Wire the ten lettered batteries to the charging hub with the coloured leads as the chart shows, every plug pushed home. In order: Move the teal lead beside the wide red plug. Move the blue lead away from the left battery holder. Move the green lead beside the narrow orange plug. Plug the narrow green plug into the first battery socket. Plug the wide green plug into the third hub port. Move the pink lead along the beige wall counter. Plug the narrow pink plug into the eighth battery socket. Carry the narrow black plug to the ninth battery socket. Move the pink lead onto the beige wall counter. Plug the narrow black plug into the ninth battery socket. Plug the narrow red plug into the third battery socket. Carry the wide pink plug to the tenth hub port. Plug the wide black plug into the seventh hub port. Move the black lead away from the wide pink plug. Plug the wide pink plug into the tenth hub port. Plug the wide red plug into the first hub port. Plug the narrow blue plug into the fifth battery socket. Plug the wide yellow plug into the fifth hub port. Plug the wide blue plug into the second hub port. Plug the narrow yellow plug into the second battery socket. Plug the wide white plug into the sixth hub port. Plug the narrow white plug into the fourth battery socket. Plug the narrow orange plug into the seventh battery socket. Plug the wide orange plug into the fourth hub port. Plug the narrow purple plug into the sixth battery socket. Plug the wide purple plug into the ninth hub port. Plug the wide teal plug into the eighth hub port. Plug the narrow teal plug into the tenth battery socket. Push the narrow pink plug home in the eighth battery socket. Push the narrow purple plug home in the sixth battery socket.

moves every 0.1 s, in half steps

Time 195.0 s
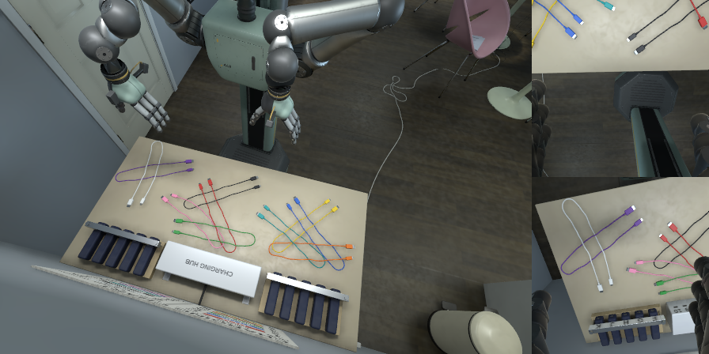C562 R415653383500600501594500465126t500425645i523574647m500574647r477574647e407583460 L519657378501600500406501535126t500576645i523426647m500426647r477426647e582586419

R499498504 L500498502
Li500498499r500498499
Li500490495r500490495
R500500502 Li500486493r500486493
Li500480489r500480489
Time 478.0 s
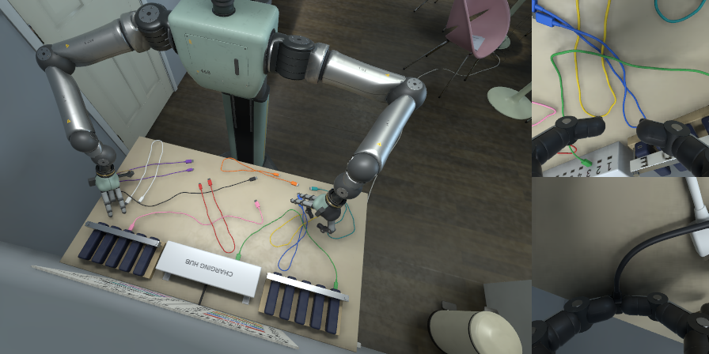C562 R354743350471590468563493423002t500488629i523594636m500508630r477582643e338643430 L557709318480597486557500418025t500523629i523397629m500480631r477397629e612626387

R499498504500502500500
R503478505495510495500
R509458505487518490500i500493504r500498501
R512448504486522486500i500493504
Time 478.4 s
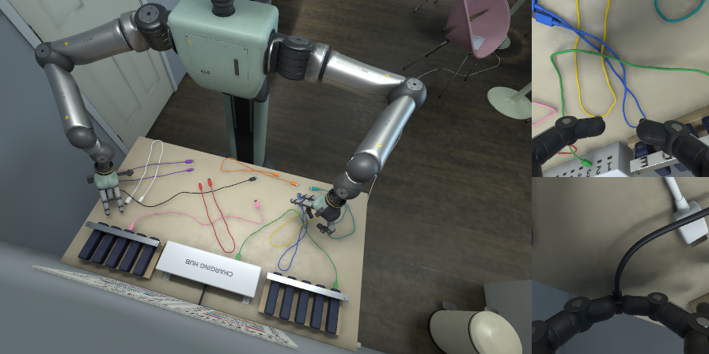C562 R355738350473590466557487419002t500488629i523588640m500508630r477580645e337642433 L556709317480597486557500418025t500523629i523397629m500480631r477397629e612626387

R514442504484524485500i500493504
R531428499481530481500
R549416495479536477500i500494503
R557410495479540477500e502474484
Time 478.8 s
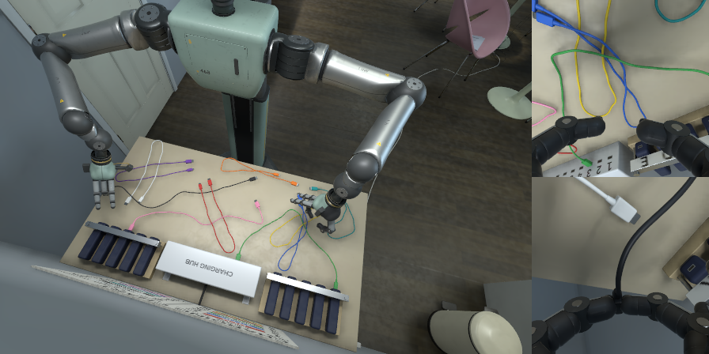C562 R361723350477588459534468412002t500488629i523581643m500508630r477578645e335638437 L556709318480597486557500418025t500523629i523397629m500480631r477397629e612626387

R560410493481540479500
R560424491485532481500
R560436489488522486500e514476452
R560442489492516489500e517460444
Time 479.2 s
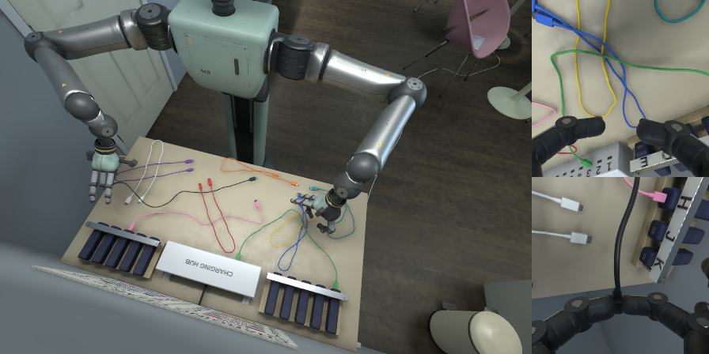C562 R375706347479586454507454411002t500488629i523579645m500507630r477578645e337632430 L557709318480597486557500418025t500523629i523397629m500480631r477397629e612626387

R552450492494516489500e520450448
R518488501495510495500e509462481
R482530511498504502500e496488510
R463548517501500504500
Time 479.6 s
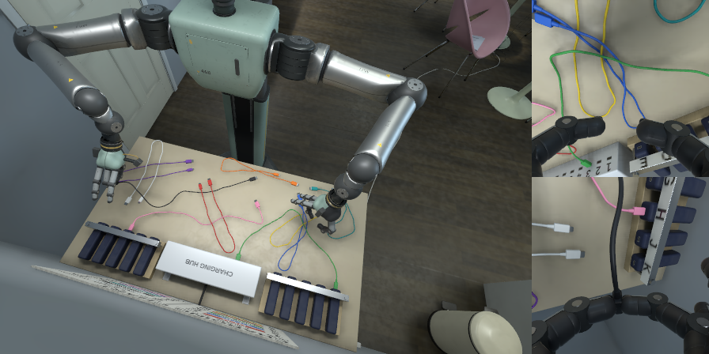C562 R379703347478585452499451413002t500488629i523579645m500507630r477578645e339625425 L557710317480597486557500418025t500523629i523397629m500480631r477397629e612627387

R457554518501498504500
R454568521503496507500
R450580525506496511500
R447588528510494514500
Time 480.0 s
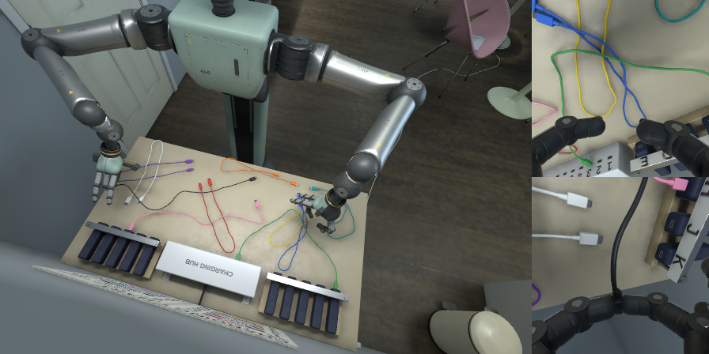C562 R369718351474585455504454411002t500488629i523579645m500507630r477578645e336632432 L556709318480597486557500418025t500523629i523397629m500480631r477397629e612627387

R452584525510492514500
R462570520510494512500
R474554514510496512500
R482542509510496512500
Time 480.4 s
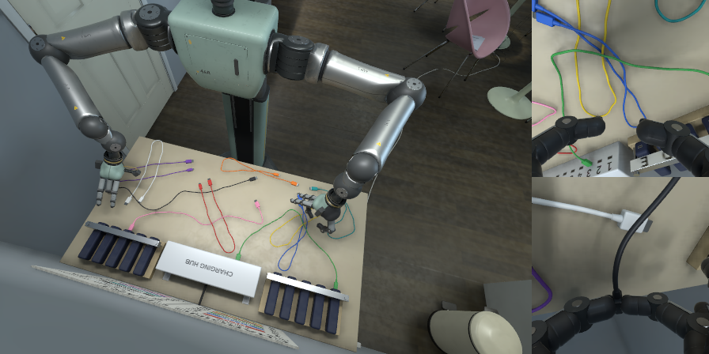C562 R361734355468586461512463408002t500488629i523579645m500507630r477578645e337638433 L556709318480597486557500418025t500523629i523397629m500480631r477397629e612627387

R484536510511496510500
R491526507507498505500
R497516506
R500506502
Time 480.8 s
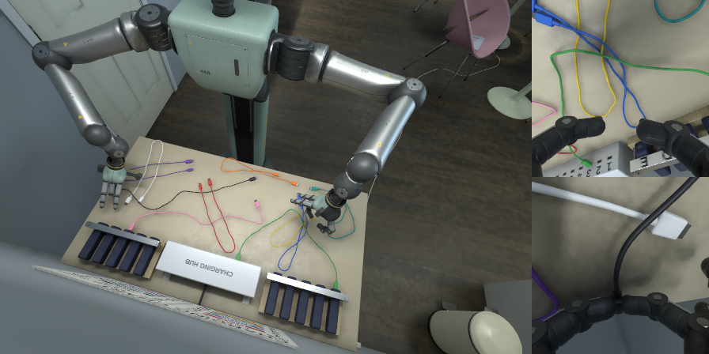C562 R358741357464587465515468406002t500488629i523579645m500507630r477578645e338640430 L556709318480597486557500418025t500523629i523397629m500480631r477397629e612627387

hold
hold
Rt500513491m500479485
Rt500505498m500492496
Rt500499500m500499500
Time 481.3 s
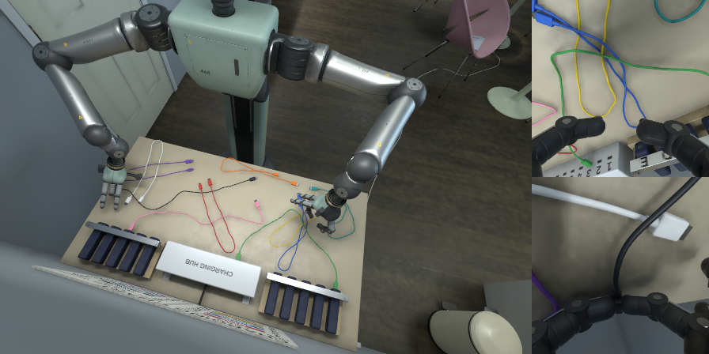C562 R358741356465587465515468406003t500487629i523579645m500507630r477578645e338640430 L556709318480597486557500418025t500523629i523397629m500480631r477397629e612627387

Rm500501500
Rt500499500
Rt500499499m500501499
Rt500497499m500502499
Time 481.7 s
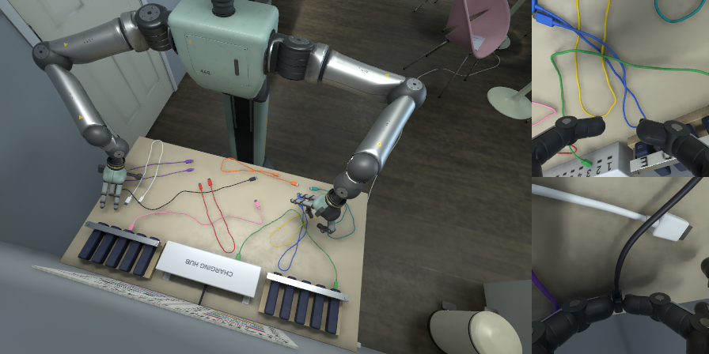C562 R358741356465587465515468406007t500485629i523579645m500510631r477578645e338640430 L556709318480597486557500418025t500523629i523397629m500480631r477397629e612627387

Rt500493499i500508496m500508499r500508496
Rt500489500i500516491m500512500r500514492
Rt500493500i500517490m500510500r500514492
Rt500497501i500515490m500505501r500513491
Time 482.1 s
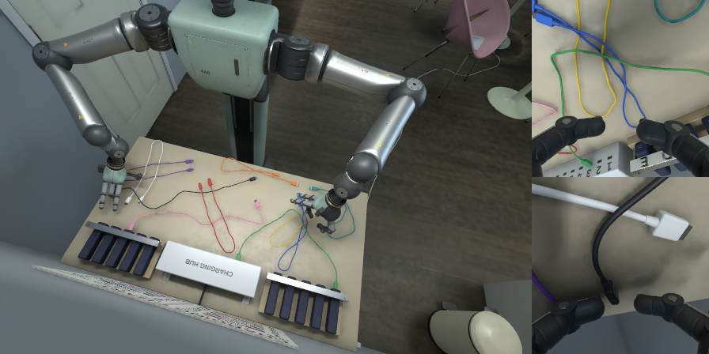C562 R358741356465587465515468406025t500477628i523593637m500520630r477591638e338640430 L556709318480597486557500418025t500523629i523397629m500480631r477397629e612627387

Ri500510492r500511492
R500500502i500507494r500510492
hold
hold
hold
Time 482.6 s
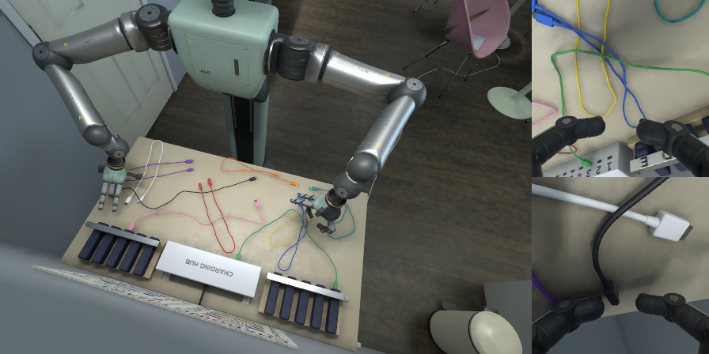C562 R358741356465587465515468406025t500478629i523602629m500520631r477601630e338640430 L556709318480597486557500418025t500523629i523397629m500480631r477397629e612627387

Ri500501499
hold
R500498502502500500500
R500490500512506502500
R500480498524514504500
R501474496529518507500r500502498e536478410
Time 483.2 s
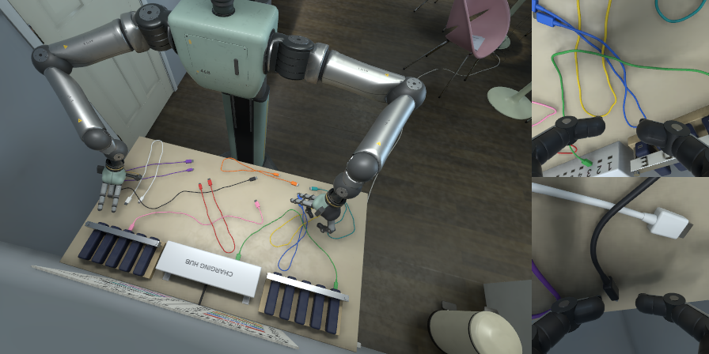C562 R358739357462589474511477403025t500478629i523602629m500520631r477601631e340640423 L556709318480597486557500418025t500523629i523397629m500480631r477397629e612627387

R500474498527518506500e542470413
R500480500517512505500e529482446
Re512492478
hold
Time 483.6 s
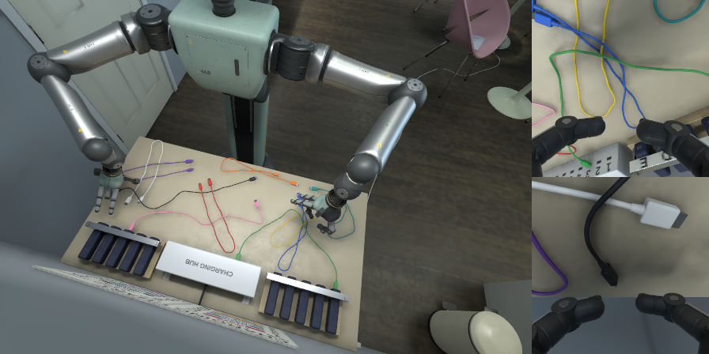C562 R359736356458590490503490401025t500478629i523602629m500520631r477601631e346636412 L557710317480597486557500418025t500523629i523397629m500480631r477397629e612626387

hold
hold
hold
hold
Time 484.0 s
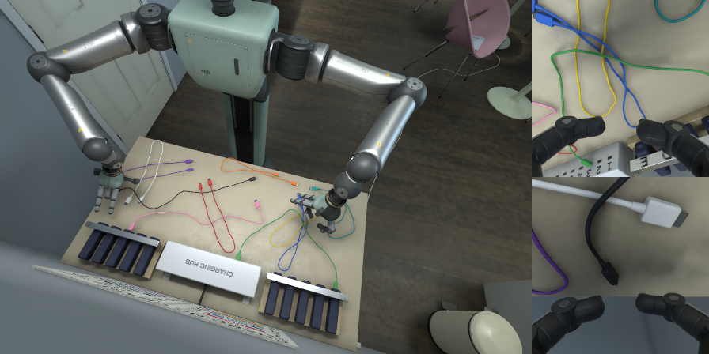C562 R358736356458590490503490401025t500478629i523602629m500520631r477601631e346635411 L557709318480597486557500418025t500523629i523397629m500480631r477397629e612626387

R498500502
hold
hold
hold
R503506507492474499500t500501500r500502498e476494535
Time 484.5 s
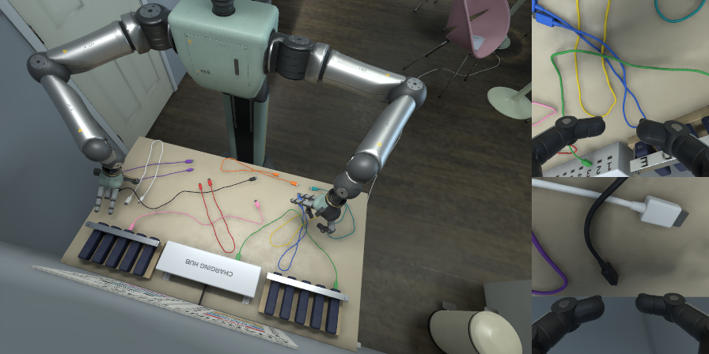C562 R358736356458590490503490401025t500478629i523602629m500520631r477601631e346636411 L557709318480597486557500418025t500523629i523397629m500480631r477397629e612626387

R508512511484448496500t500504498i500499501m500494497r500501499
R509512518483438495500t500502500i500500501m500498500r500502498
R507510517482442497500t500502499m500496499r500502498
R502512510486464498500t500506497i500496503m500490496r500499500
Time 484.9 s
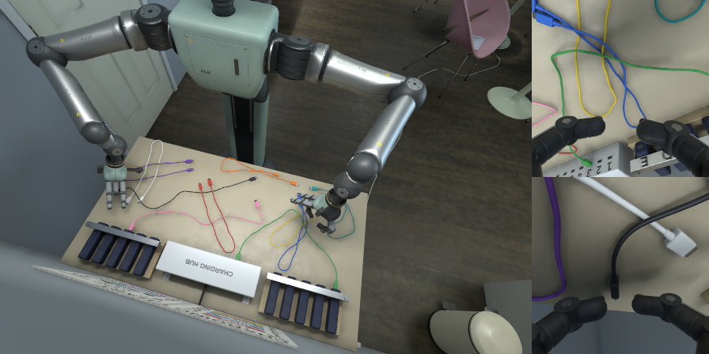C562 R360739358470588465542479412020t500480629i523603629m500517630r477600631e337636431 L556709318480597486557500418025t500523629i523397629m500480631r477397629e612626387

R502512502t500499500i500499500m500500501r500502498
R502514498t500500501i500501499r500504496e501498496
R502516500500498500500r500503498e501502494
R500508502i500502499m500503501e502506498
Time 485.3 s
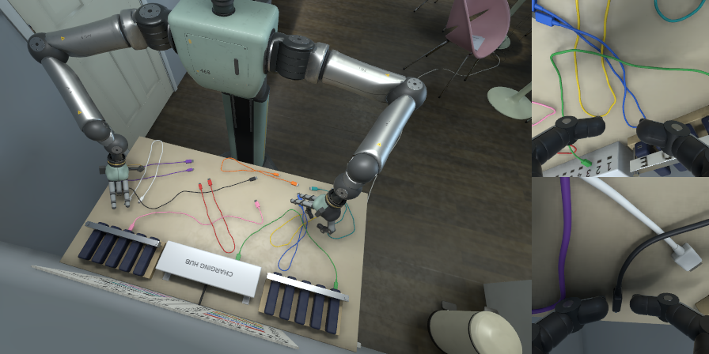C562 R361742358472588461547477415018t500481629i523603629m500516630r477599632e336636434 L557710317480597486557500418025t500523629i523397629m500480631r477397629e612626387

Rr500504496e500502500
Rr500503497
hold
Rt500503500m500498500r500501499
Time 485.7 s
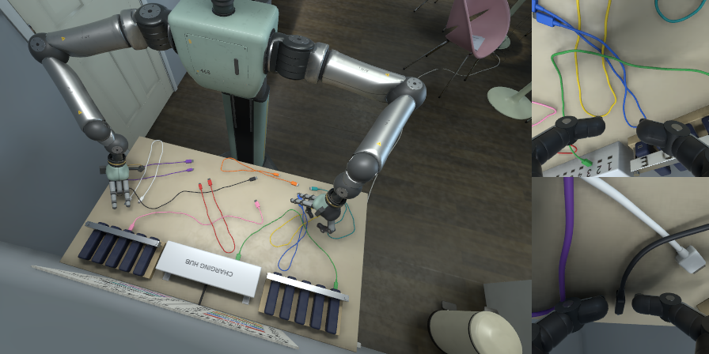C562 R361742358472588461547477415019t500481629i523603629m500517631r477602629e336636434 L556709318480597486557500418025t500523629i523397629m500480631r477397629e612626387

Rt500505500m500495500
Rt500505500
Rt500504500m500495500
Rt500504500m500495500
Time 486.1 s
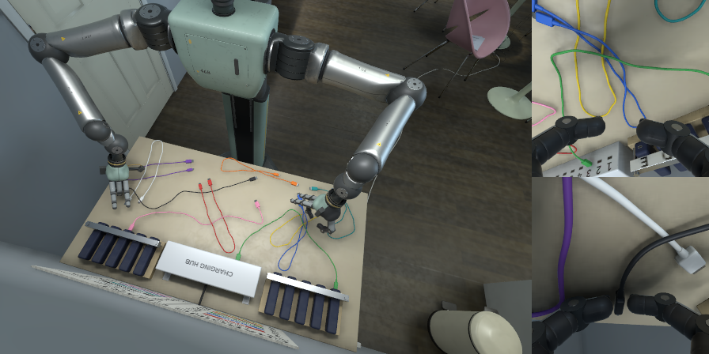C562 R361742358472588461547477415010t500485629i523603629m500513631r477603629e336636434 L556709318480597486557500418025t500523629i523397629m500480631r477397629e612626387

Rm500495500
Rt500503500m500495500
Rt500499499m500499499
Rt500506496i500498502m500489493r500497503
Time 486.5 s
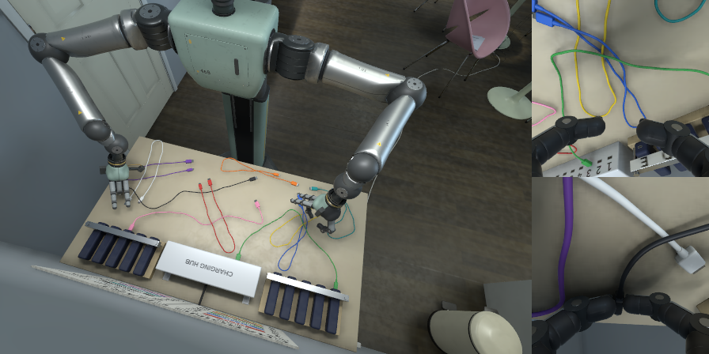C562 R361742358472588461547477415005t500487630i523603629m500509631r477603629e336636434 L556709318480597486557500418025t500523629i523397629m500480631r477397629e612626387

Rt500512491i500495504m500480485r500494505
Rt500517487i500492506m500475479
Rt500516489i500493506m500476481r500494505
Rt500517489i500494505m500474480r500494505
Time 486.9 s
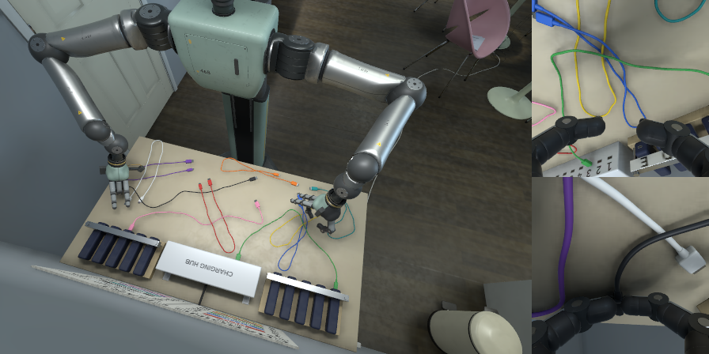C562 R361742358472588461547477415003t500488628i523596635m500508630r477597634e336636434 L556709318480597486557500418025t500523629i523397629m500480631r477397629e612626387

Ri500493505r500493505
Rr500493505
Rm500474479r500494504
Ri500495503r500494504
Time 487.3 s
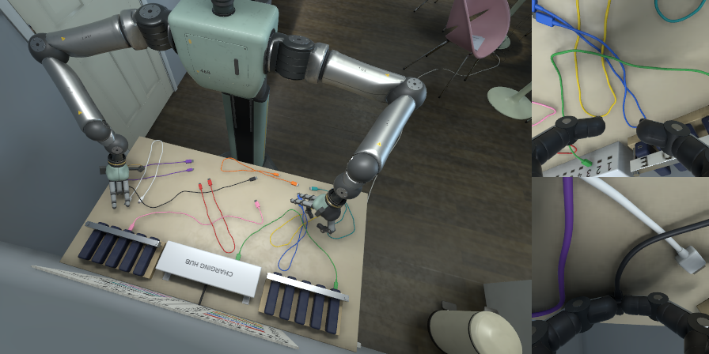C562 R361742358472588461547477415002t500488628i523589640m500508630r477590639e336636434 L556709318480597486557500418025t500523629i523397629m500480631r477397629e612626387

Ri500494503r500495503
hold
Ri500496502
Ri500495502r500498501
hold
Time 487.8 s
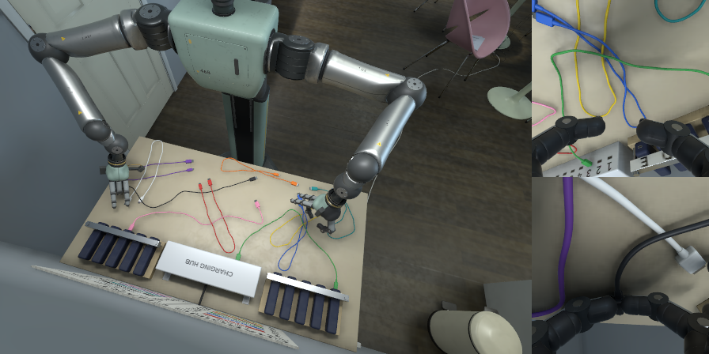C562 R361742358472588461547477415002t500488628i523582643m500508630r477584643e336636434 L556709318480597486557500418025t500523629i523397629m500480631r477397629e612626387

hold
R500496502i500497501r500498501
hold
R500494502
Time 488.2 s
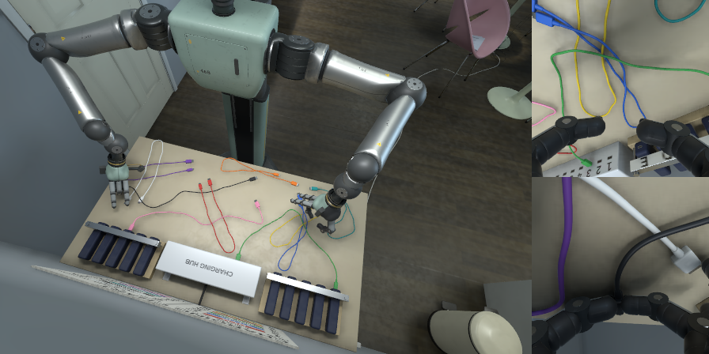C562 R361742358472588461547477415002t500488628i523579644m500508630r477583643e336636434 L556709318480597486557500418025t500523629i523397629m500480631r477397629e612626387

hold
R500496502
hold
hold
hold
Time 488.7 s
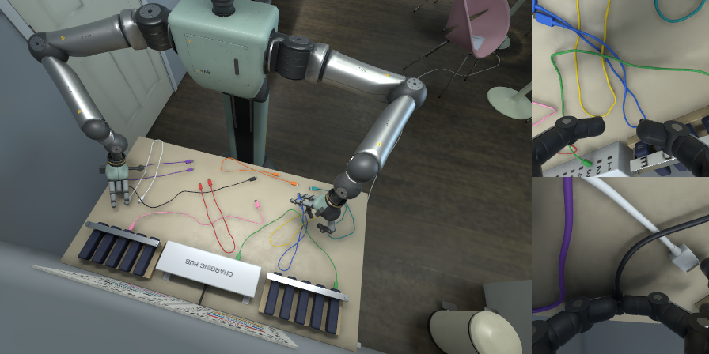C562 R361741358472588461547477415002t500488628i523578645m500508630r477582644e336636435 L556709318480597486557500418025t500523629i523397629m500480631r477397629e612626387

R495490507491488493500
R490480515480476487500
R487474520474472484500
R487472520474470484500
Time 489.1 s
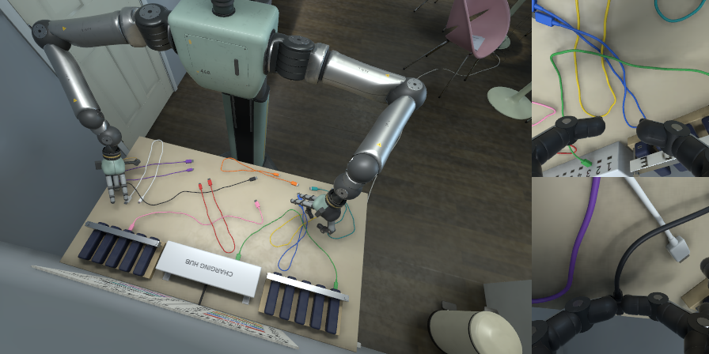C562 R359738360485584448556463425002t500488628i523578645m500508630r477582644e333635453 L556709318480597486557500418025t500523629i523397629m500480631r477397629e612626387

R485474516474470486500
R486476514474470486500
R480482523476466482500
R473488532477462478500
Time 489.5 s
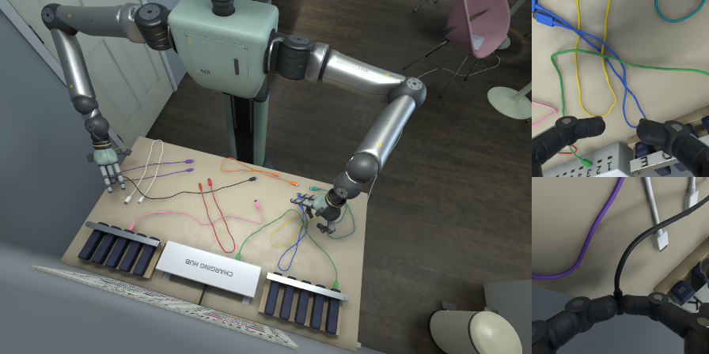C562 R356733364508574433565445448002t500488628i523578645m500508630r477582644e334633471 L556709318480597486557500418025t500523629i523397629m500480631r477397629e612626387

R470490538477460476500
R472492536479462477500
R470494534479462477500
R472494534481462477500
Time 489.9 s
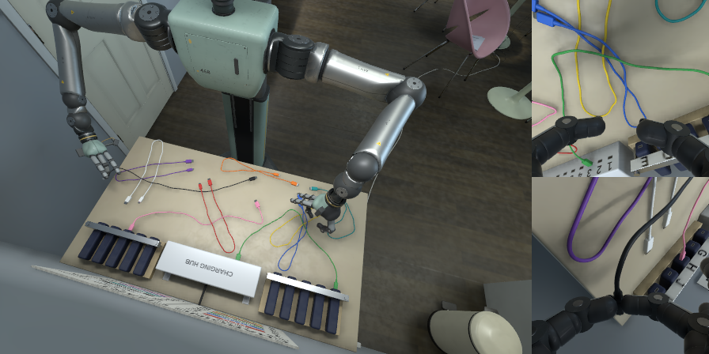C562 R351731371540558429565428478002t500488628i523578645m500508630r477582644e335633476 L556709318480597486557500418025t500523629i523397629m500480631r477397629e612626387

R476498527485462479500
R479504517491462482500
R482506511495462483500
R482506509495462483500
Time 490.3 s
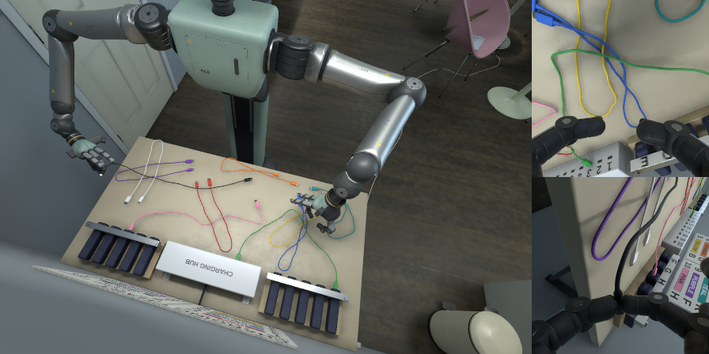C562 R346732376566545440557418502002t500488628i523578645m500508630r477582644e334637464 L556709318480597486557500418025t500523629i523397629m500480631r477397629e612626387

R482506509495462483500
R484506512494464485500
R492504511497478491500
R499500506499494496500
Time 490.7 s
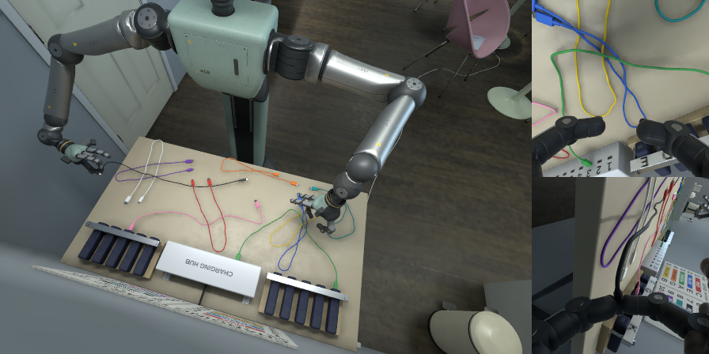C562 R343733378583536457546413517002t500488628i523578645m500508630r477582644e335648452 L556709317480597486557500418025t500523629i523397629m500480631r477397629e612626387

hold
hold
R502498500
R503498496
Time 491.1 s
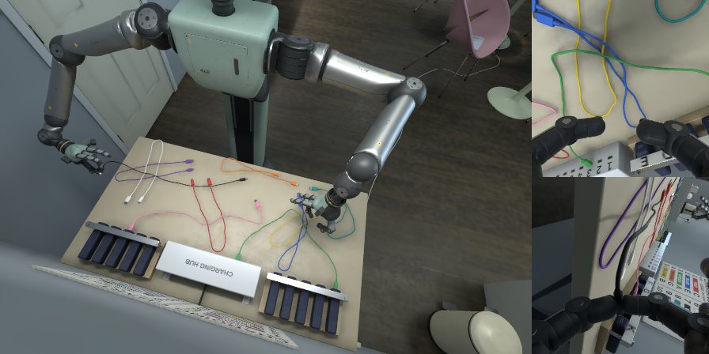C562 R343733378583535457545413517002t500488628i523578645m500508630r477582644e336649452 L556709318480597486557500418025t500523629i523397629m500480631r477397629e612626387

R510496477501500504500
R517494456505498507500
R521492443505498509500
R521494445505500509500
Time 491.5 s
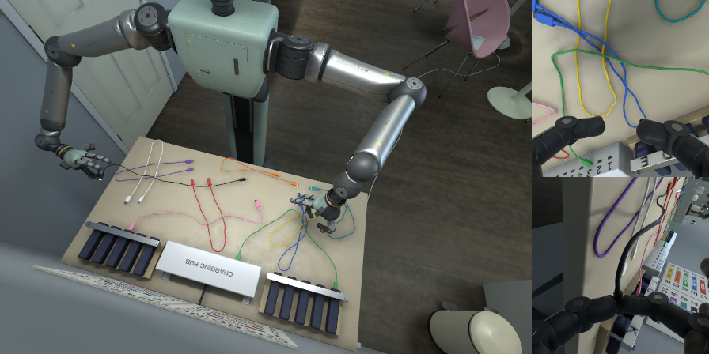C562 R346732369582539458549414516002t500488628i523578645m500508630r477582644e335646446 L556709318480597486557500418025t500523629i523397629m500480631r477397629e612626387

R520500450505500509500
R519506454506500511500
R519508458506502513500
R519506458506504513500
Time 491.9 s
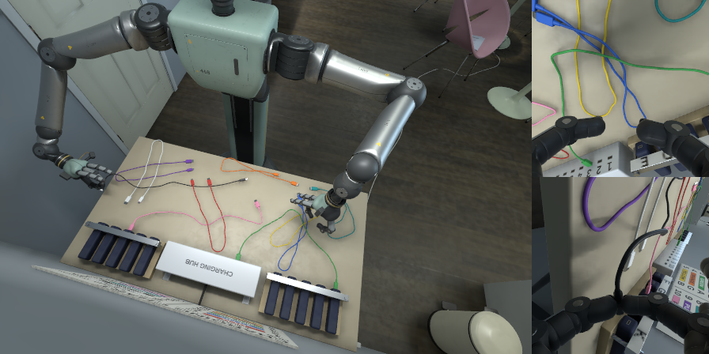C562 R350734359579547460555418512002t500488628i523578645m500508630r477582644e336643438 L556709318480597486557500418025t500523629i523397629m500480631r477397629e612626387

R514508474506504515500
R510510487503504517500
R507510497503506517500
R506510499506506515500m500474478r500499500e497482506
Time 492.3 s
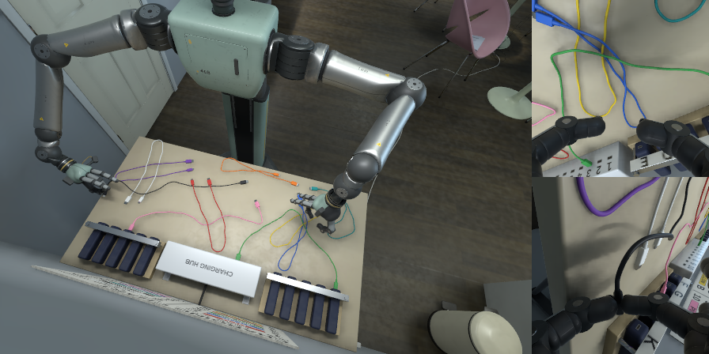C562 R352737354571557459565424507002t500488628i523578645m500508630r477582644e336637436 L556709318480597486557500418025t500523629i523397629m500480631r477397629e612626387

R504506501504504511500e497492504
hold
Rr500497501
hold
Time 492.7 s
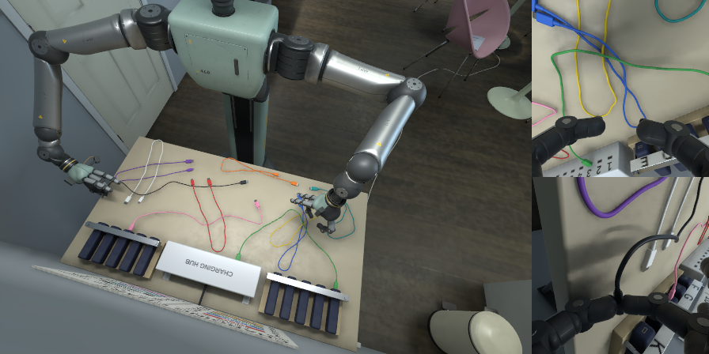C562 R352738354568561459568427504002t500488628i523578645m500508630r477580644e335636437 L556709318480597486557500418025t500523629i523397629m500480631r477397629e612627387

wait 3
R502496502
hold
hold
R502498502
hold
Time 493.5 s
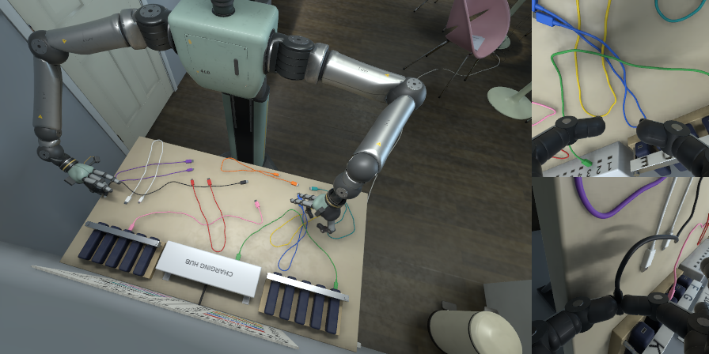C562 R353737354568561459568427504002t500488628i523578645m500508630r477578645e335636437 L556709318480597486557500418025t500523629i523397629m500480631r477397629e612627387

hold
Rt500509495m500485490
Rt500499500m500499500
Rm500501500
Rt500499500
Rt500499500
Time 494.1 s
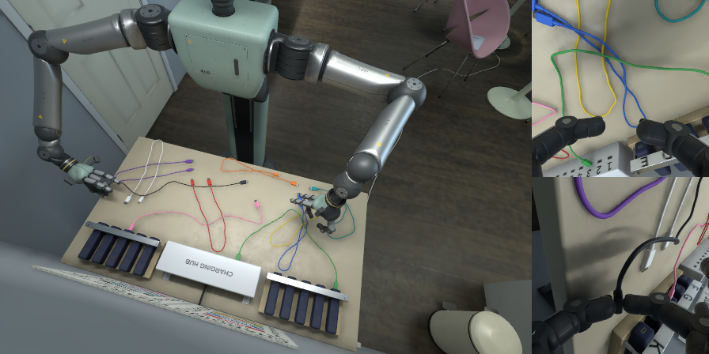C562 R353737354568561459568427504005t500487629i523578645m500510631r477578645e335636437 L556709318480597486557500418025t500523629i523397629m500480631r477397629e612627387

Ri500502499m500501499r500502499
Rt500495499i500503499m500505499r500503499
Rt500490500i500513493m500510499r500512493
Rt500490500i500517491m500511500r500516491
